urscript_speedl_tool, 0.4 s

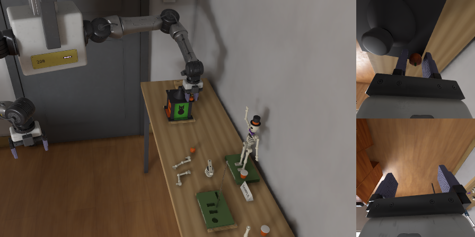R -478 899 915, 0 100 0, 89 0 46, 94. L 141 1022 1486, 0 100 0, 96 0 29, 35. Base. Camera 1166, 4 62 79, 100 -7 0

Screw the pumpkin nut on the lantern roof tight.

speedl(in_tool([0.000, 0.000, 0.000, 0.00, 0.00, 0.00]), a=5) # right
rq_move(0) # right
speedl(in_tool([0.000, 0.000, 0.000, -0.01, 0.00, -2.19]), a=5) # left
rq_move(161) # left
set_base([0.000, 0.000, 0.000])
